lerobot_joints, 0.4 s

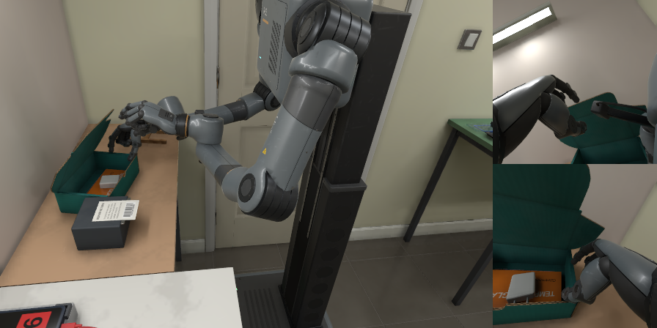R joints -10 14 -24 101 -30 -44 84, 539 -192 74, 38 27 -88, 80 -58 17, 34, tips 17 12 124, 27 81 125, 6 44 75, -13 40 67. L joints 21 25 -76 99 -72 -70 116, 480 -75 229, 81 -27 -53, -57 -10 -82, 26, tips 17 -17 124, 26 -75 125, 6 -44 75, -13 -40 67. Torso joints 830. Base. Camera 328 766 626, -18 -83 -53, -98 17 6
{"right_j1.pos": -10.5, "right_j2.pos": 14.1, "right_j3.pos": -24.5, "right_j4.pos": 100.6, "right_j5.pos": -29.6, "right_j6.pos": -44.5, "right_j7.pos": 83.9, "right_grip.pos": 36, "right_thumb_x.pos": 17.2, "right_thumb_y.pos": 11.7, "right_thumb_z.pos": 123.7, "right_index_x.pos": 26.7, "right_index_y.pos": 81.5, "right_index_z.pos": 124.7, "right_middle_x.pos": 5.6, "right_middle_y.pos": 43.8, "right_middle_z.pos": 75.1, "right_ring_x.pos": -13.1, "right_ring_y.pos": 40.2, "right_ring_z.pos": 67.0, "left_j1.pos": 20.9, "left_j2.pos": 25.3, "left_j3.pos": -75.7, "left_j4.pos": 99.2, "left_j5.pos": -72.1, "left_j6.pos": -69.5, "left_j7.pos": 116.1, "left_grip.pos": 27, "left_thumb_x.pos": 17.0, "left_thumb_y.pos": -17.2, "left_thumb_z.pos": 123.5, "left_index_x.pos": 26.1, "left_index_y.pos": -75.0, "left_index_z.pos": 124.9, "left_middle_x.pos": 5.6, "left_middle_y.pos": -44.0, "left_middle_z.pos": 75.0, "left_ring_x.pos": -13.1, "left_ring_y.pos": -40.1, "left_ring_z.pos": 66.6, "t1.pos": 829.5, "forward.pos": 0.0, "left.pos": 0.0, "turn_left.pos": 0.0}

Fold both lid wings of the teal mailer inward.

{"right_j1.pos": -11.9, "right_j2.pos": 24.9, "right_j3.pos": -24.2, "right_j4.pos": 103.9, "right_j5.pos": -15.8, "right_j6.pos": -37.9, "right_j7.pos": 76.7, "right_grip.pos": 37, "right_thumb_x.pos": 16.8, "right_thumb_y.pos": 11.2, "right_thumb_z.pos": 123.6, "right_index_x.pos": 27.1, "right_index_y.pos": 81.2, "right_index_z.pos": 124.7, "right_middle_x.pos": 5.6, "right_middle_y.pos": 43.8, "right_middle_z.pos": 75.2, "right_ring_x.pos": -13.1, "right_ring_y.pos": 40.2, "right_ring_z.pos": 67.1, "left_j1.pos": 20.9, "left_j2.pos": 24.9, "left_j3.pos": -75.8, "left_j4.pos": 99.2, "left_j5.pos": -72.0, "left_j6.pos": -69.7, "left_j7.pos": 115.8, "left_grip.pos": 27, "left_thumb_x.pos": 17.1, "left_thumb_y.pos": -17.5, "left_thumb_z.pos": 123.5, "left_index_x.pos": 25.9, "left_index_y.pos": -74.8, "left_index_z.pos": 124.8, "left_middle_x.pos": 5.6, "left_middle_y.pos": -43.3, "left_middle_z.pos": 75.7, "left_ring_x.pos": -13.1, "left_ring_y.pos": -40.1, "left_ring_z.pos": 66.7, "t1.pos": 829.3, "forward.pos": 0.1, "left.pos": 0.0, "turn_left.pos": 0.0}
